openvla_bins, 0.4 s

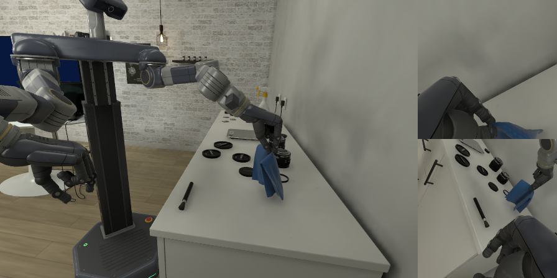R -255 101 393, 11 90 41, 76 -34 55, 13, tips 15 27 124, 15 67 126, 7 44 74, -10 40 66, -22 39 60. L 173 28 558, 25 92 30, -97 24 6, 0, tips 13 -41 125, 16 -54 126, 6 -45 63, -10 -43 56, -22 -42 51. Camera 346, 3 -95 -31

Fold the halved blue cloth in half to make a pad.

128 128 128 128 128 128 34 128 128 128 128 128 128 128 128 128 128 128 128 128 128 128 74 123 133 129 131 129 1 128 128 128 128 128 128 128 128 128 128 128 128 128 128 128
